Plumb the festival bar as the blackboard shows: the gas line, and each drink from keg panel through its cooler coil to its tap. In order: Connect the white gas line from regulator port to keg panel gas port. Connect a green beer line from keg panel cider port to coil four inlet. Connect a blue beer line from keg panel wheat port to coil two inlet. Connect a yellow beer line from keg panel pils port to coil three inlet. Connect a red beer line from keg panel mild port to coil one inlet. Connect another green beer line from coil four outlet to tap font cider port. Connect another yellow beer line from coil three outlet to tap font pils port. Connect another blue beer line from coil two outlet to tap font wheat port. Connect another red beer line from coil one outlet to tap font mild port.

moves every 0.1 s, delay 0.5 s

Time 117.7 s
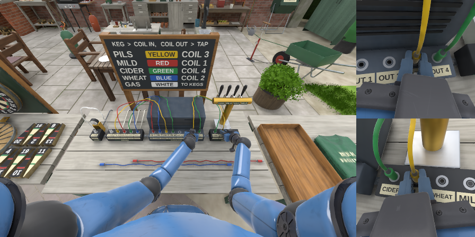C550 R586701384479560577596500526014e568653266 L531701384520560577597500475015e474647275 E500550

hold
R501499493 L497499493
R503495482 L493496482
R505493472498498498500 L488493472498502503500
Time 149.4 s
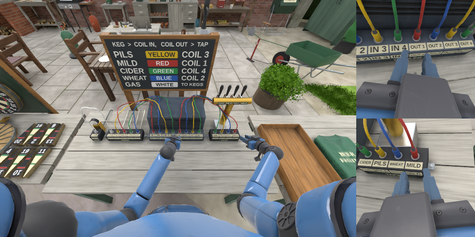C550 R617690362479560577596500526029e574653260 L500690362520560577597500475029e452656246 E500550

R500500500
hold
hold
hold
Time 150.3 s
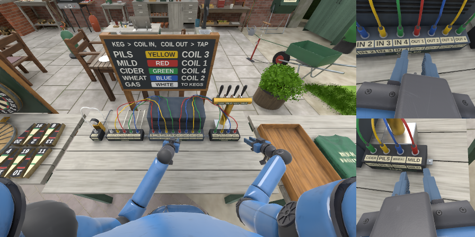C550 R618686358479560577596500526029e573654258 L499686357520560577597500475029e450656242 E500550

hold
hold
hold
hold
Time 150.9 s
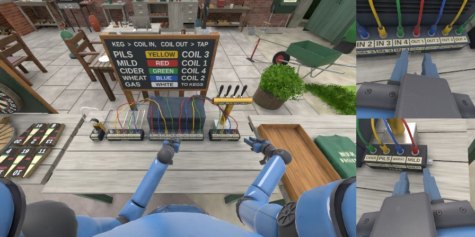C550 R618686358479560577596500526029e573654257 L499686357520560577597500475029e450656242 E500550

done
